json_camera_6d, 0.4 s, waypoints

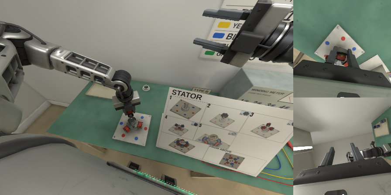R 145 -176 249, -79 -48 39, 0 63 77, 50. L -87 73 505, 1 62 78, 95 -24 19, 31. Base. Head 18 51. Camera 1302, 0 -63 -78
{"right": {"position": [0.145, -0.176, 0.249], "rotation": [0.616, -0.611, 0.497, 0.002, 0.632, 0.775], "gripper": 0.050}, "left": {"position": [-0.087, 0.073, 0.505], "rotation": [-0.309, -0.742, 0.595, 0.951, -0.244, 0.189], "gripper": 0.031}, "base": [0.000, 0.000, 0.000], "head": [0.313, 0.891]}

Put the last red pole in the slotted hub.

{"right": {"position": [0.145, -0.176, 0.249], "rotation": [0.616, -0.611, 0.497, 0.002, 0.632, 0.775], "gripper": 0.050}, "left": {"position": [-0.087, 0.075, 0.508], "rotation": [-0.310, -0.742, 0.595, 0.951, -0.246, 0.189], "gripper": 0.000}, "base": [0.000, 0.000, 0.000], "head": [0.313, 0.891]}
